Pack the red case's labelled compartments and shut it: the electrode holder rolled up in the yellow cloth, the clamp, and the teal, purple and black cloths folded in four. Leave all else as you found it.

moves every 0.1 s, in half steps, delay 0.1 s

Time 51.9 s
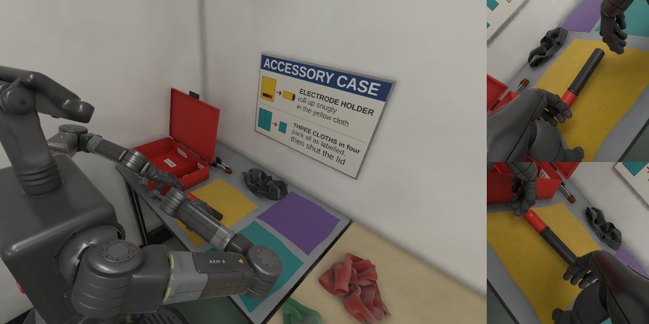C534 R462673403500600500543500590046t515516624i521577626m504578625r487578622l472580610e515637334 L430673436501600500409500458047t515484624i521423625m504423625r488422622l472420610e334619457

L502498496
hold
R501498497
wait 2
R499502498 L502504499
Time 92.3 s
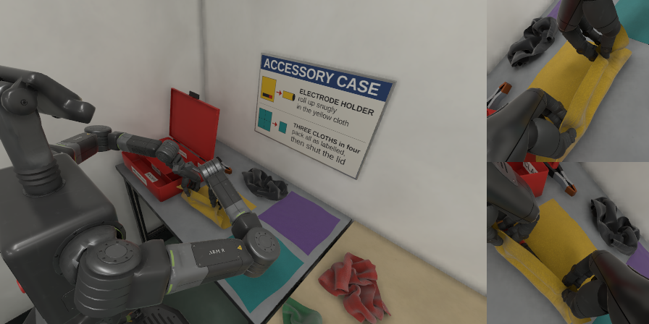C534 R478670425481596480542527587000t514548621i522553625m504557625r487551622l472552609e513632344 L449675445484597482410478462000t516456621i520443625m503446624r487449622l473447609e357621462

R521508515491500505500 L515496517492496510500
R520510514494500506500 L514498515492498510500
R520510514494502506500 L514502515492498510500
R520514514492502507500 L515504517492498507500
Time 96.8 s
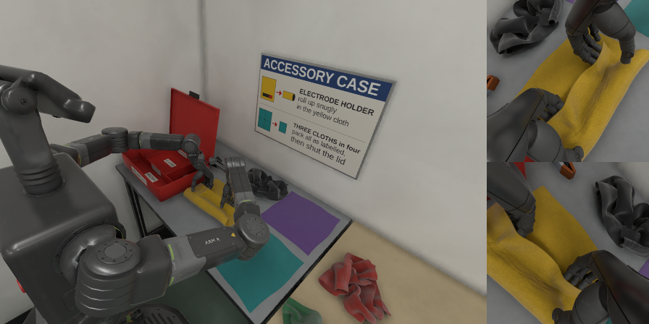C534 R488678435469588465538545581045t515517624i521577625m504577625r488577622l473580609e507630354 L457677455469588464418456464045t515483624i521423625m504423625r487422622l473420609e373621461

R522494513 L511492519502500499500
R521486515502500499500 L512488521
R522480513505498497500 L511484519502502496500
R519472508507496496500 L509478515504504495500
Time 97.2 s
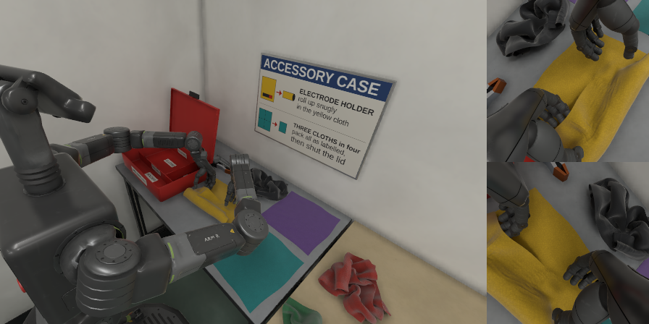C534 R493677438470589465539545581045t515517624i521577625m504577625r488577622l473580609e506628356 L460676459469588465417457464045t515483624i521423625m504423625r487422622l473420609e376621461

R513468502507496496500 L506474513505504492500
R507464496508498493500 L502468511506504491500
R504464491509500492500 L498466508506504491500
R498464485511500491500 L495466503506504491500
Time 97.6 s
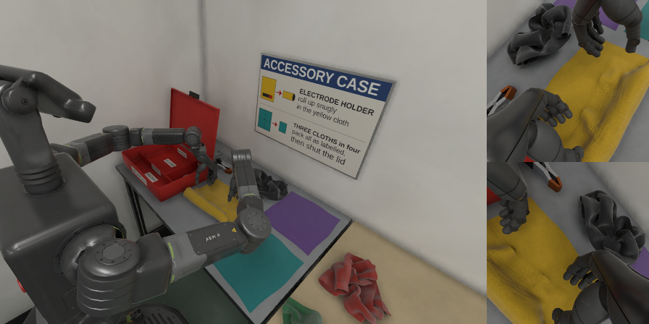C534 R496670439475592471539538584045t515517624i521577625m504577625r488577622l473580609e509625354 L461670463474592470414464465045t515483624i521423625m504423625r487422622l473420609e374618462

R496468481510502489500 L493468500508506490500
R492468479512502488500 L489468497508506490500
R491468477512502488500 L488466496508506490500
R490468476511502491500 L487466494508504490500
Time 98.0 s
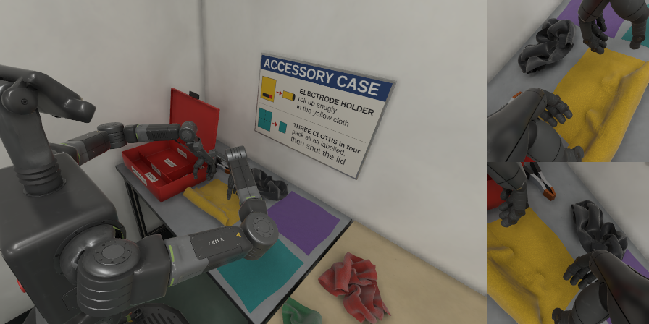C534 R495663435482596479543527586045t515517624i521577625m504577625r488577622l473580609e513624349 L459664463479595476410472467045t515483624i521423625m504423625r487422622l473420609e369616462

R490468476511502491500 L488466496508504490500
R491470477511502491500 L488470496509504492500
R490472480508500490500e513486483 L488472496508504493500e476484503
R494478483506500491500 L490476495506504494500
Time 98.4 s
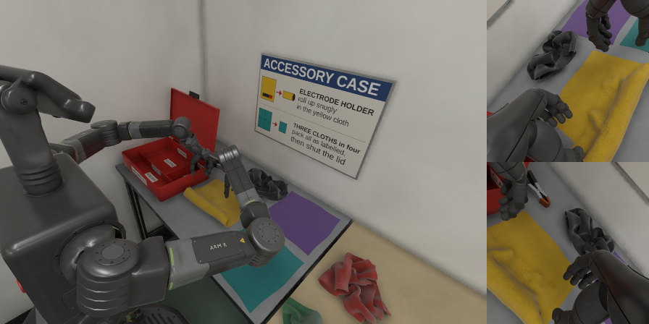C534 R493658432488598486545518587045t515517624i521577625m504577625r488577622l473580609e515624345 L457658463484597482408479468045t515483624i521423625m504423625r487422622l473420609e365615463

R494482487506500494500 L492480495504504495500
L496490498502502496500
hold
L499498498
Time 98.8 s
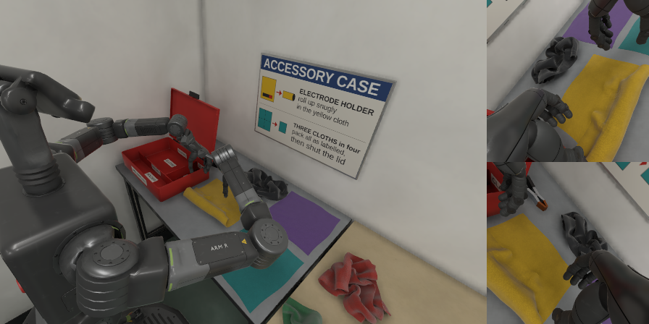C534 R493656430491599489546514588045t515517624i521577625m504577625r488577622l473580609e517622343 L456655462487598485407483469045t515483624i521423625m504423625r487422622l473420609e362613463

R499496498
hold
hold
hold
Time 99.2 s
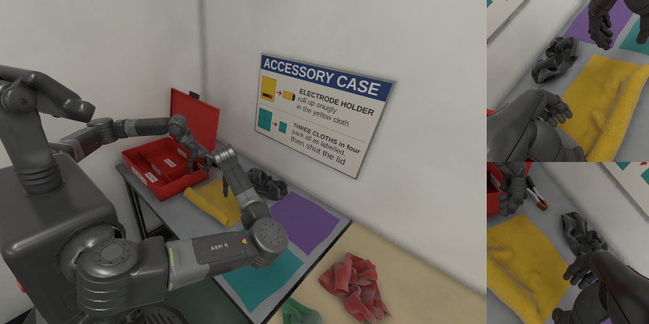C534 R492655430491599489546514588045t515517624i521577625m504577625r488577622l473580609e517622343 L456655462487598484407482469045t515483624i521423625m504423625r487422622l473420609e362613463

R498498497
hold
L498498497
hold
R499498498
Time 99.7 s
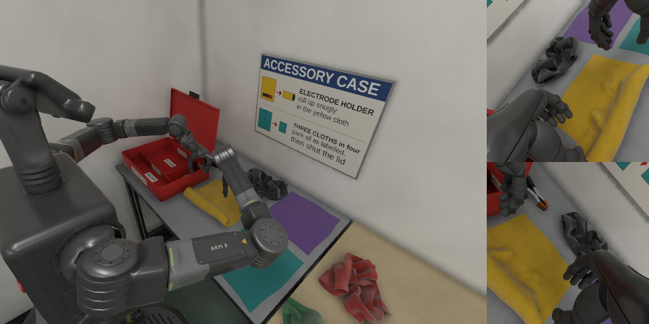C534 R492655430491599489546514588045t515517624i521577625m504577625r488577622l473580609e517622343 L456655462487598484407482469045t515483624i521423625m504423625r487422622l473420609e361613463

hold
Rt503502500i500503500
Rt526515499i501516500m500510502r500504501
Rt548536487i502537493m500533502r498520501l497507499
Rt549556470i504554479m500556491r497541495l493522493
Rt523565457i504544477m500557480r496555481l490532485
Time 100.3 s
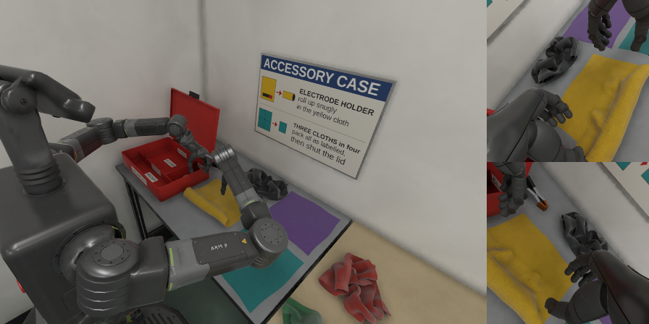C534 R492655430491599489546514588048t553539619i523604622m504599629r487590623l471584609e517622343 L456655462487598484407482469045t515483624i521423625m504423625r487422622l473420609e361613463

Rt492555461i503527480r497544477l492529483
Rt485533476i502511489m500516489r498521486l495520485
Rt491513490i501506494m500509492r499510491l497511490
Rt495503499m500507493r499505495l498506493
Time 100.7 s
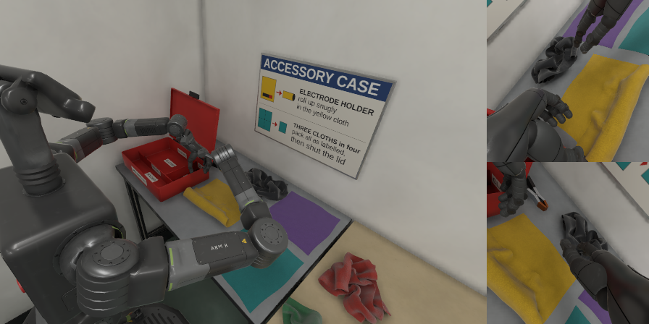C534 R492655430491599489546514588027t559602575i527641599m504647608r483640602l462618590e517622343 L456655462487598484407482469045t515483624i521423625m504423625r487422622l473420609e361613463

R496502498502502499500t497501500l499503496 L499496498
R491508496505504497500t497501500 L498492497502500499500
R481516495510504494500 L495486496503502498500t500501500i500499500m500499500r500499500l500499500
R471522494514506489500 L491482496503502498500
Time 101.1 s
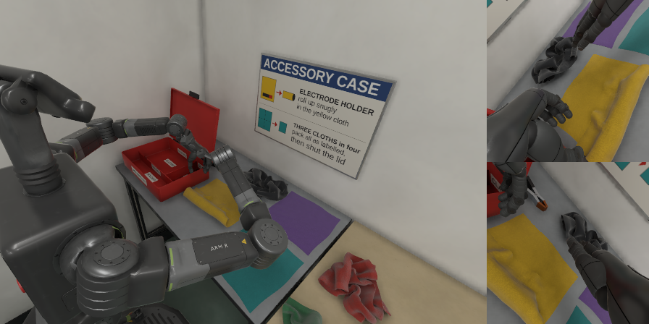C534 R491657430493599491547511587030t556604574i527644597m504653602r482645598l460622585e517624342 L456655462487598485406483469045t515483624i521423625m504423625r487422622l473420609e361613463

R463528492516508488500 L491480496503502498500i500499500m500498500r500499500l500499500
R458532493520510486500 L489480497504502495500t500501500i500499500r500499500
R458534493520510486500 L489478497504502495500t500502500i500498500m500498500r500498500l500498500
R455536492520510486500 L489478497504502495500m500499500r500499500
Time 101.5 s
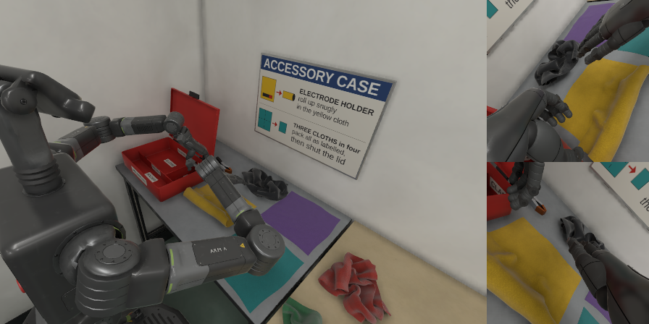C534 R485662430500600502552498585030t556604574i527643597m504653602r482645598l460622585e515628342 L454651462489599488406486470048t515484624i521422625m504421625r487421622l472419609e359612463

R456536494520510486500 L490478495505504497500t500502500m500499500r500498500
R456536494518510484500 L488478496505504497500i500499500r500499500
R456536494520510483500 L490476495505502497500i500499500m500498500r500498500l500499500
R456536494521508485500e471534518 L491476496504502495500t500501500i500499500m500499500r500499500
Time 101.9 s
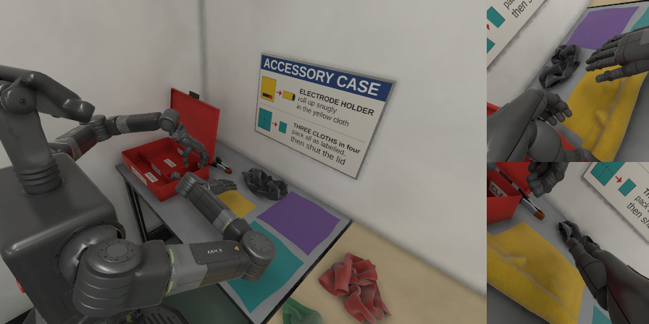C534 R475671429513598517557478579030t556604574i527643597m504653602r482645598l460622585e509639345 L451647462492599492405490472051t515486624i521420625m504420625r487419622l472418609e355610463

R457536495520508486500 L489478497504502495500t500502500i500498500m500498500r500499500l500498500
R458538497518508487500 L488478496502504496500m500499500r500499500
R458538497516508488500 L490478495503504498500t500502500i500498500m500498500r500498500l500498500
R460538499513506490500 L491478496505502497500m500499500
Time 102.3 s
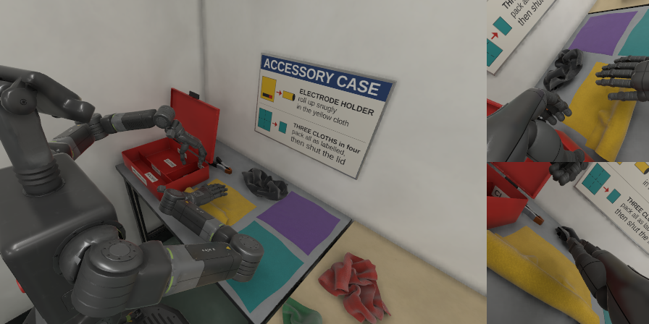C534 R466679429524592529559462571030t556604574i527643597m504653602r482645598l460622585e502646349 L449643462495600494404493474055t515488624i521418625m504418625r487418622l472416609e352609463

R462538502511506491500 L491478496505502497500i500499500m500499500l500499500
R462540502510506489500 L491476496504502495500t500501500i500499500m500499500
R463536501511504491500e460524519 L490478495504502495500t500502500i500499500m500498500r500499500l500499500
R466534502509504492500e462520518 L490480495504502495500i500499500
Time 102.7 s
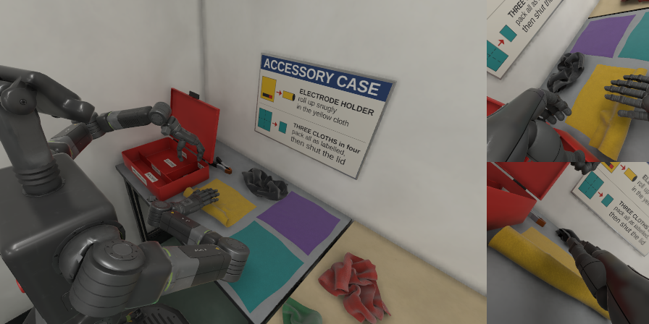C534 R460686430531588535559453566030t556604574i527643597m504653602r482645598l460622585e495652351 L448639461497600497403496475057t515489624i521417625m504417625r487417622l472414609e350608463

R471530501508504493500 L491482496503502498500i500499500r500498500
R475524501506502494500 L495484496503502498500r500499500
R484514500505502497500 L496488498
R495506499
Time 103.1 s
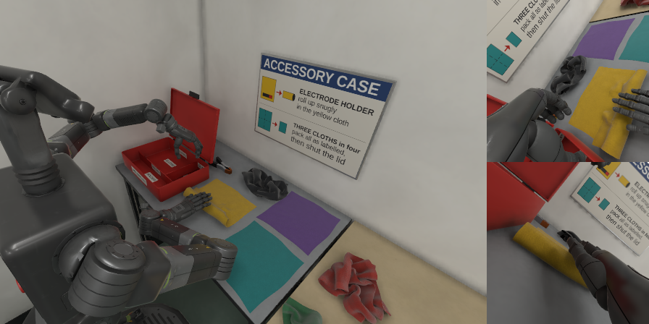C534 R453693431537584539558446561030t556604574i527643597m504653602r482645598l460622585e487656354 L446635461500600500403500476060t515491624i521416625m504416625r487415622l472414609e347607463

R499500498502500499500
hold
hold
hold
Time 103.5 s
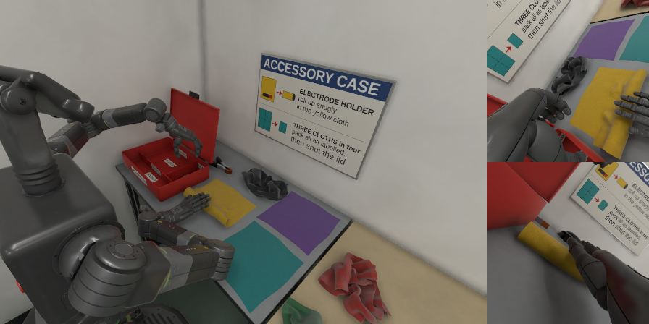C534 R452693431538583540558445561030t556604574i527643597m504653602r482645598l460622585e486657354 L446635461500600500403500476060t515491624i521416625m504416625r487415622l472414609e347607463

hold
R501500497
R501502497
hold
R499502498
R499502498
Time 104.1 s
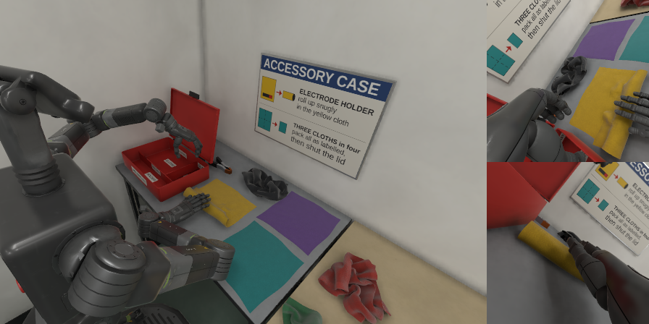C534 R453694431538583540558445560030t556604574i527643597m504653602r482645598l460622585e486657354 L446635461500600500403500476060t515491624i521416625m504416625r487415622l472414609e347607463

R499502498
R501502497
R501504497
R501504497
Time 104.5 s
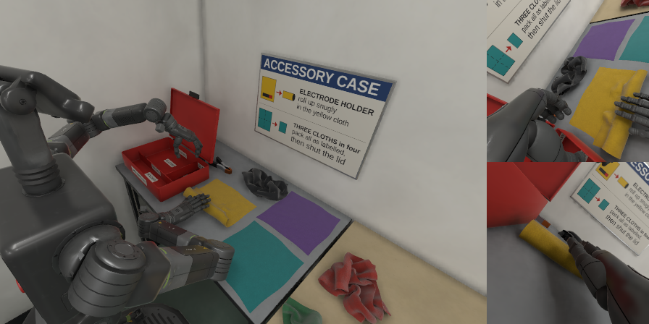C534 R452695431538583540558445561030t556604574i527643597m504653602r482645598l460622585e486657354 L446635461500600500403500476060t515491624i521416625m504416625r487415622l472414609e347607463

R501502497
R501502497
R502502499
R500502500
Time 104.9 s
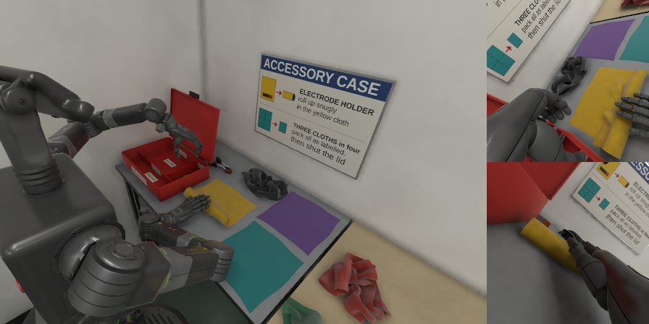C534 R453696431538583540558445561030t556604574i527643597m504653602r482645598l460622585e486657354 L446635461500600500403500476060t515491624i521416625m504416625r487415622l472414609e347607463

R499502498
hold
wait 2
R502498499
R502500499
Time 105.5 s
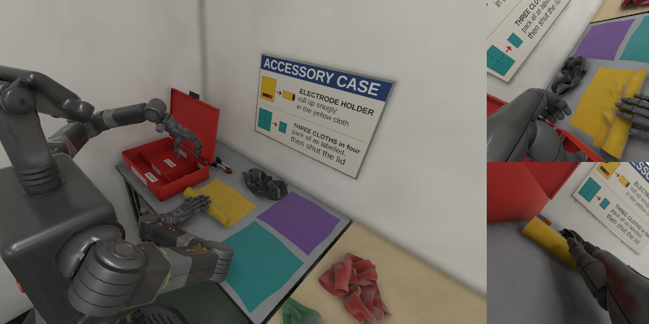C534 R452697431538584540558445561030t556604574i527643597m504653602r482645598l460622585e485658354 L446635461500600500403500476060t515491624i521416625m504416625r487415622l472414609e347607463

R501502497
R501504497
hold
R501502497
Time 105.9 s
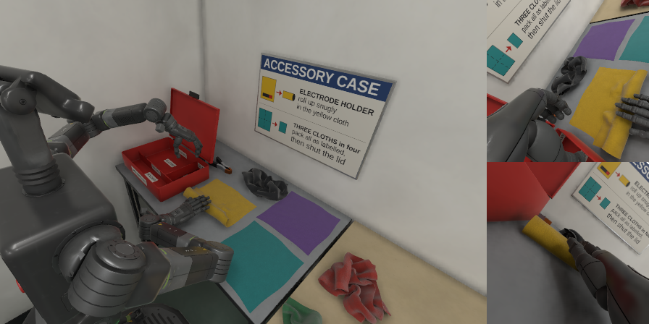C534 R453698431538584540558445561030t556604574i527643597m504653602r482645598l460622585e485658353 L446635461500600500403500476060t515491624i521416625m504416625r487415622l472414609e347607463

R499502498
R499502498
R503502501
R508504505
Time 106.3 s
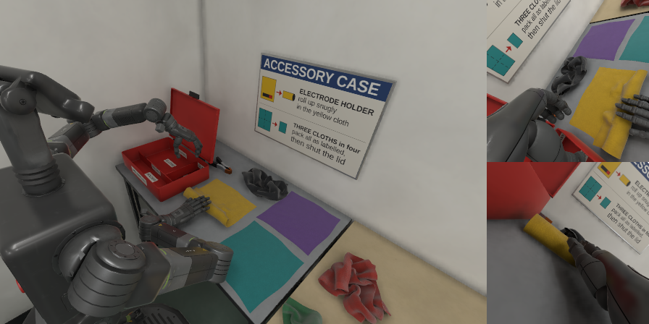C534 R453698431538583540558445561030t556604574i527644597m504653602r482645598l460622585e485658353 L446635461500600500403500476060t515491624i521416625m504416625r487415622l472414609e347607463

R510504508
R510502508
R510502508i500498502
R511500507
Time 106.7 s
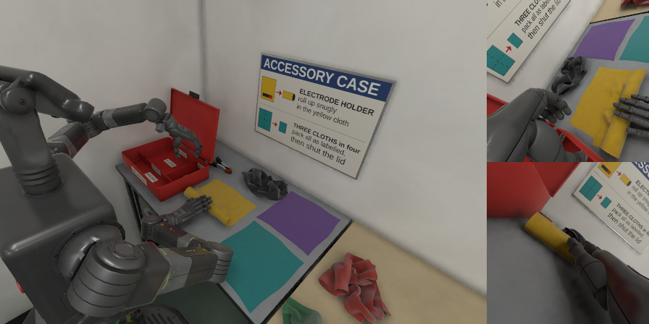C534 R454699433538583540557445560030t556604574i527645595m504653602r482646596l460622585e485658353 L446635461500600500403500476060t515491624i521416625m504416625r487415622l472414609e347607463

R512500509
R512500509i499498502r500499502
R510502508l500500501
R510500508
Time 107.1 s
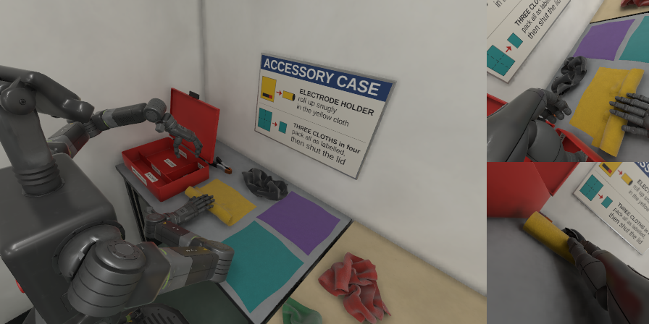C534 R456699435538583540557445560030t556604574i527644596m504653602r482645597l460623584e486658354 L446635461500600500403500476060t515491624i521416625m504416625r487415622l472414609e347607463

R510502508r501497502l500499502
R511502507
R511502507i500501500l500498503
R512500509l500497504
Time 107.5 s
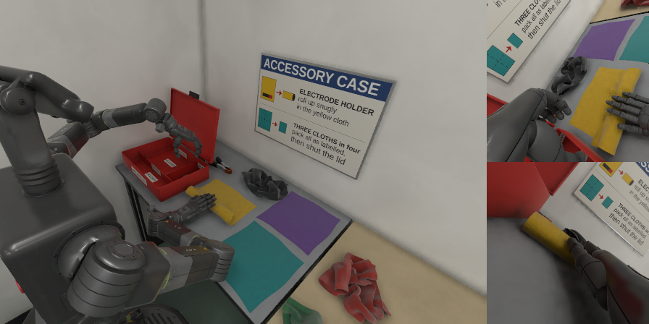C534 R459699438539583540557444560029t556604574i526643597m504653602r483643598l460625583e486657354 L446635461500600500403500476060t515491624i521416625m504416625r487415622l472414609e347607463

R510500508499500503500r500501500l500496504
R510502508i500498501
R510504508r499501499
R512502509i501500500l500496504
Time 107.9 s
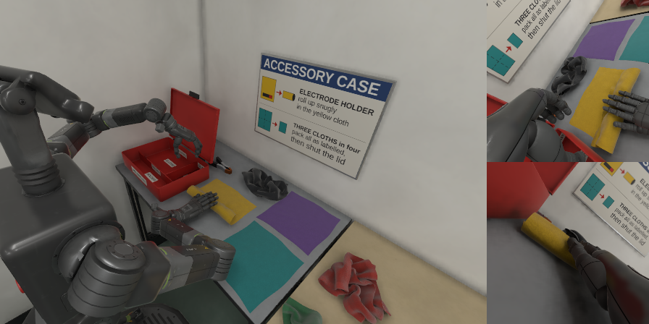C534 R461699440538583540557444560029t556604574i526643598m504653602r483644598l460624583e487656354 L445635461500600500403500476060t515491624i521416625m504416625r487415622l472414609e347607463

R512502509
R512502509l500496505
R509502506t499499502i500499500
R507502503i499500500
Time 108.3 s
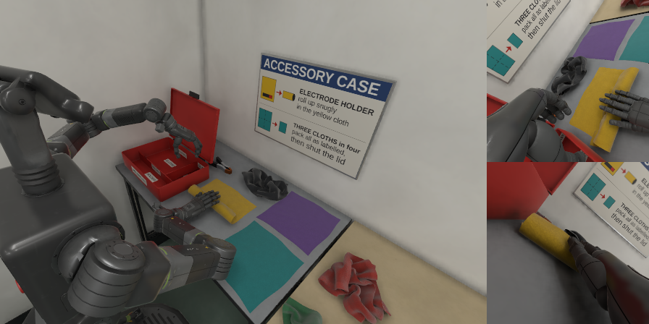C534 R462698442538583541557444560029t556605573i527644597m504653602r482645597l460623585e487656355 L445635461500600500403500476060t515491624i521416625m504416625r487415622l472414609e347607463

R504504500
Rt500499503
hold
hold
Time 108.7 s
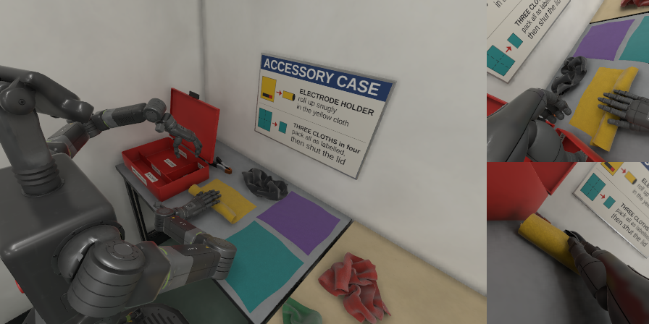C534 R463698442538583541557444560030t556604573i526644597m504653602r482645597l460623586e487655355 L445635461500600500403500476060t515491624i521416625m504416625r487415622l472414609e347607463

R507506503t499499502
R511504507
R513504511t499499503
R516504511l500498502
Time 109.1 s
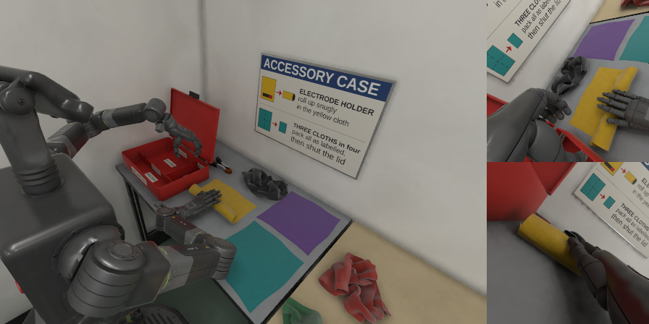C534 R464698444538583541557444560029t556604573i526644597m504653602r482645597l460622586e488655355 L445635461500600500403500476060t515491624i521416625m504416625r487415622l472414609e347607463

R516504511
R515504510t500498504l500499500
R515504510t501497504l500501499
R515504510l500502498
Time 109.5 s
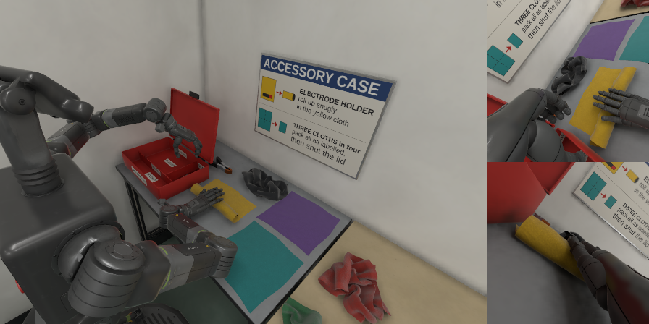C534 R466697446538583541557444560029t556605573i526644597m504653602r482645597l460620588e488654355 L445635461500600500403500476060t515491624i521416625m504416625r487415622l472414609e347607463

R516504511t498498504l500502498
R516504511t499498504
R513504511l500501499
R513504511t501497504
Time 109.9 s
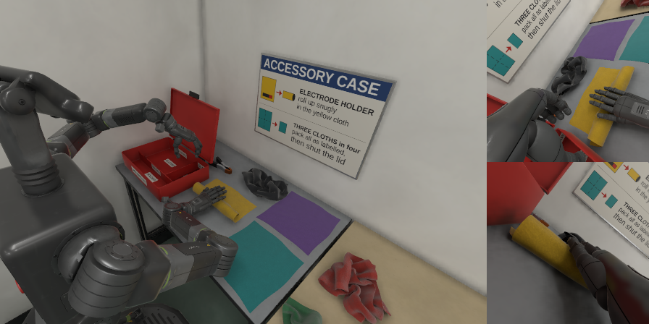C534 R469697449537583541558444560029t555604574i526644597m504653602r482645597l460622586e488653356 L445635461500600500403500476060t515491624i521416625m504416625r487415622l472414609e347607463

R515504510
R515504510
R515506510
R513506511
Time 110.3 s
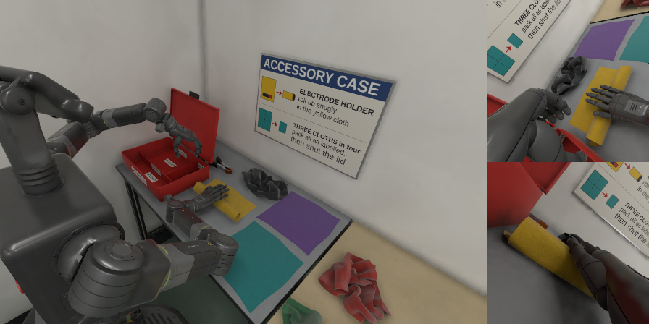C534 R472696452537583541558444560030t555603575i526644597m504653602r482645597l460623585e489652357 L445635461500600500403500476060t515491624i521416625m504416625r487415622l472414609e347607463

R513504511t501498502
R513504511
R513502511
R513502511t502499501 L501498497
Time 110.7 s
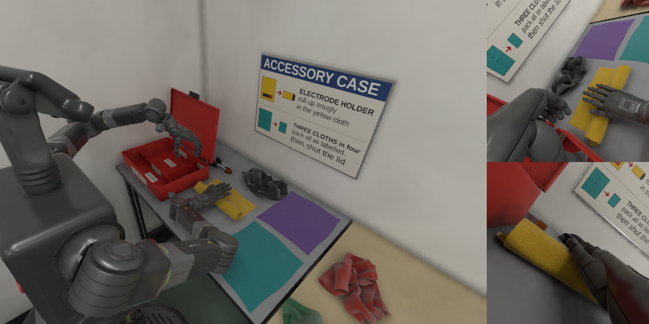C534 R474696454537583541558445560030t554603575i526644597m504653602r482645597l460623585e488652357 L446635461500600500403500476060t515491624i521416625m504416625r487415622l472414609e347607463

R513502511
R512502512
R513502511
R512500509t501500500
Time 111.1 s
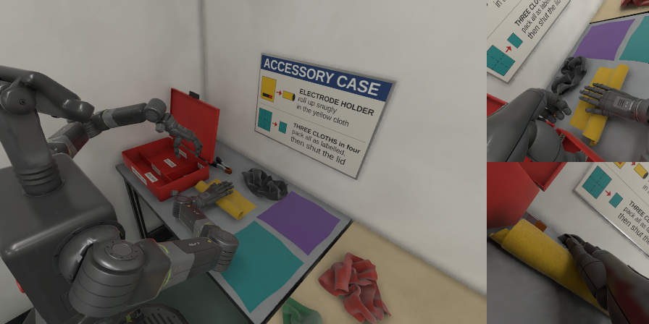C534 R476696457537584540558445560031t556603575i526644597m504653602r482645597l460623585e488651358 L446635461500600500403500476060t515491624i521416625m504416625r487415622l472414609e347607463

R512500509
R513502511
R513502511t499500500
R513500511t498500500
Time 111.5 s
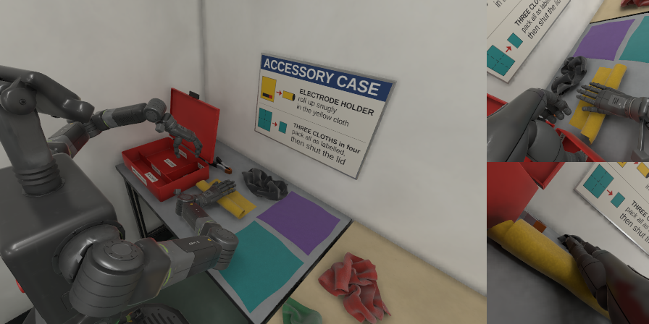C534 R479696460537584540558445560030t557603575i526644597m504653602r482645597l460623585e488650359 L446635461500600500403500476060t515491624i521416625m504416625r487415622l472414609e347607463

R512500512t499500500
R512500512
R512500512
R512502512
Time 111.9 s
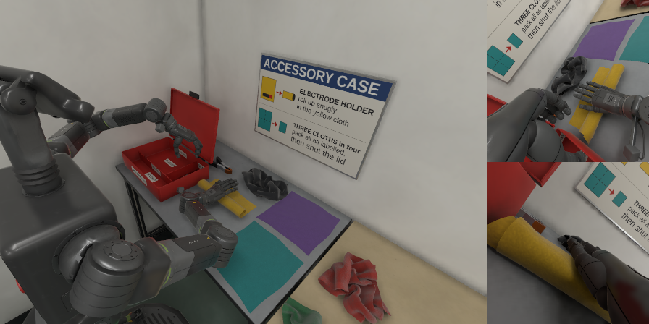C534 R482696463537584540558445560030t555604575i526644597m504653602r482645597l460623585e487649361 L446635461500600500403500476060t515491624i521416625m504416625r487415622l472414609e347607463

hold
R503502501t501500500
hold
Rt499500500
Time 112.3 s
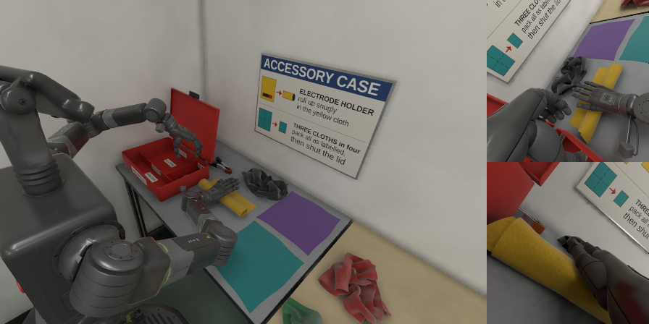C534 R483696464537584540558446561030t555604575i526644597m504653602r482645597l460623585e487649361 L446635461500600500403500476060t515491624i521416625m504416625r487415622l472414609e347607463

hold
hold
hold
R500492496
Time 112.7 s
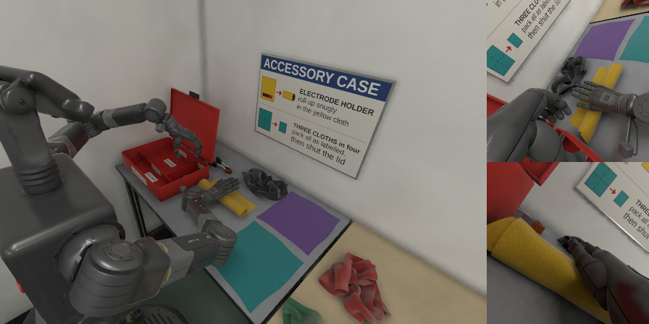C534 R483696464537584540558445560029t553604575i526644597m504653602r482645597l460623585e487649361 L446635461500600500403500476060t515491624i521416625m504416625r487415622l472414609e347607463

R497486490
R491478485t499501500
R484474477499500498500t501501500
R479478468t501500500
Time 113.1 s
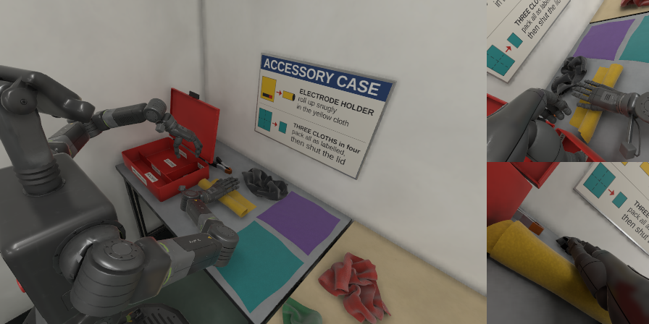C534 R482693462537584540558445561029t554604575i526644597m504653602r482645597l460623585e489649360 L446635461500600500403500476060t515491624i521416625m504416625r487415622l472414609e347607463

R474490464
R472498461t501500500e504508488
R472498461e505508490
R472498461e503510489
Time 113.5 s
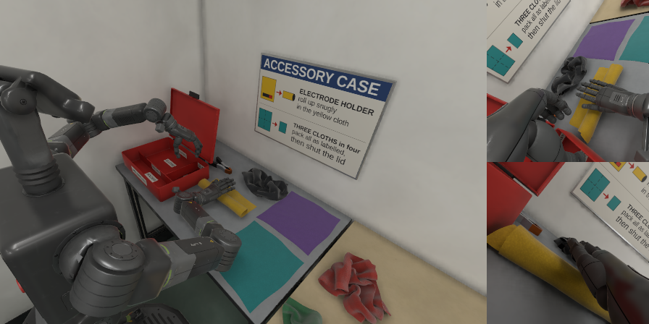C534 R477691455538584540558445561030t556604574i526644597m504653602r482645597l460623585e491650357 L446635461500600500403500476060t515491624i521416625m504416625r487415622l472414609e347607463

R471502459t498501500e500512488
R474506464t496501500
R479514468
R486518476t501500500
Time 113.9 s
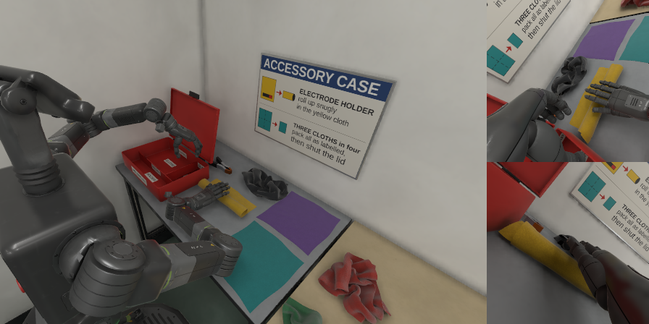C534 R471692448538584539558445561029t553605574i526644597m504653602r482645597l460623585e491653354 L446635461500600500403500476060t515491624i521416625m504416625r487415622l472414609e347607463

R491516485
R498508492
hold
hold
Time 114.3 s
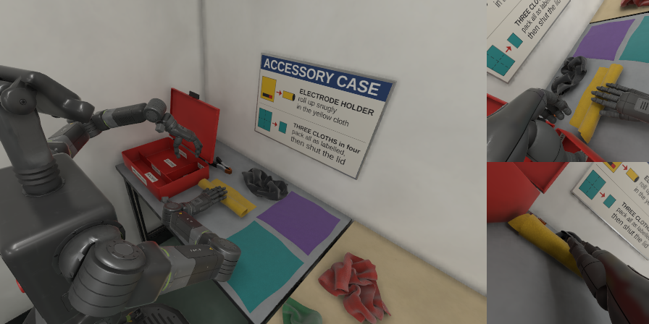C534 R469695445538584539558445561030t555604574i526644597m504653602r482645597l460623585e490655353 L446635461500600500403500476060t515491624i521416625m504416625r487415622l472414609e347607463

hold
hold
hold
R502498499
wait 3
R501498497
R501500497
R501502497
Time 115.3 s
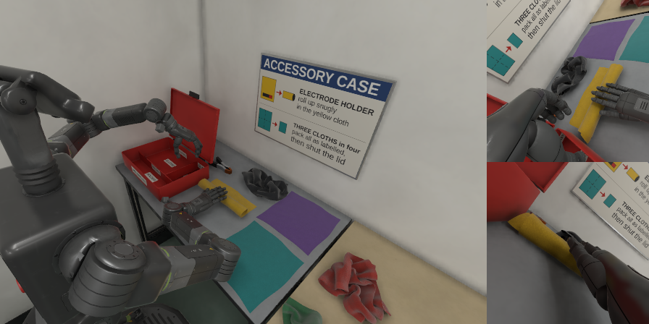C534 R470695445538584539558445561030t556604574i526644597m504653602r482645597l460623585e490655353 L446635461500600500403500476060t515491624i521416625m504416625r487415622l472414609e347607463

R501504497
hold
R499502498
R504502502
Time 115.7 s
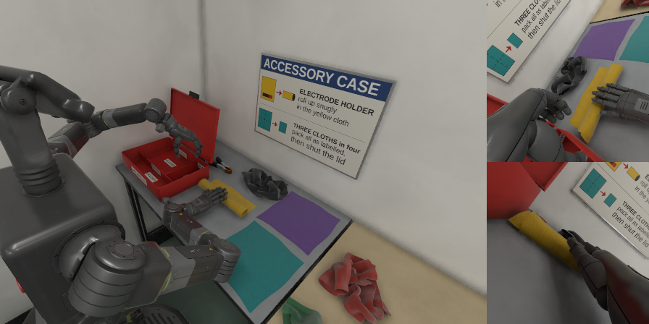C534 R470696445538584539558445561030t556604574i526644597m504653602r482645597l460623585e490655353 L446635461500600500403500476060t515491624i521416625m504416625r487415622l472414609e347607463

R510502508
R514502512
R515502514
R514502515
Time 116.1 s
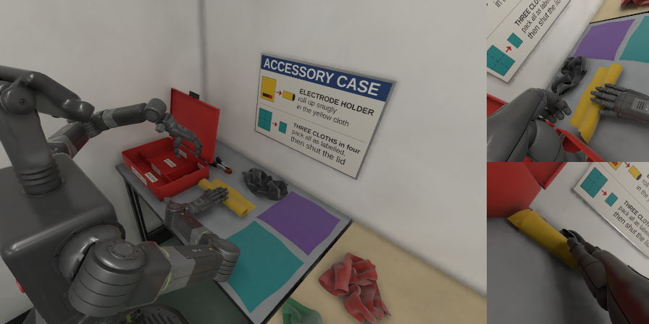C534 R471697447538584539558445561030t556604574i526644597m504653602r482645597l460623585e490655353 L446635461500600500403500476060t515491624i521416625m504416625r487415622l472414609e347607463

R515502514
R514502512
R514502512
R515504514
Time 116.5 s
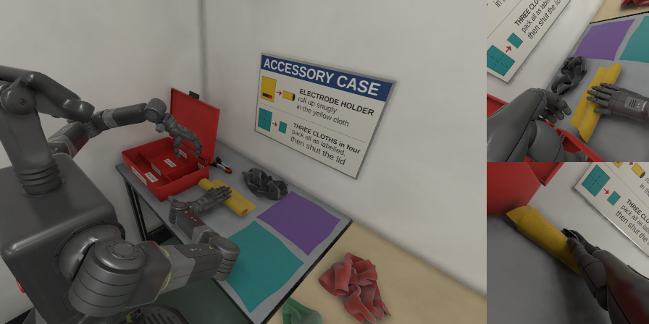C534 R475698450538584539557445561029t556604574i526644597m504653602r482645597l460623585e489654354 L446635461500600500403500476060t515491624i521416625m504416625r487415622l472414609e347607463

R515504514
R517502513
R517500513t500499502
R518500515l500499501
